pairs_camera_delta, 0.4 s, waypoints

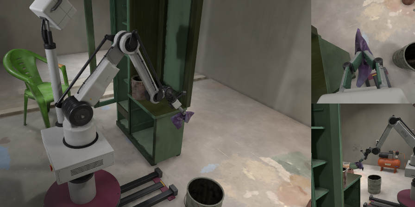R 205 68 1768, 55 60 58, 37 45 -81, 5. Camera 1521, 4 -88 -47

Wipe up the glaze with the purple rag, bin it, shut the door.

position x=+40 y=+64 z=-89 rotation rx=-0.1 ry=+7.9 rz=+4.3 grip=+2
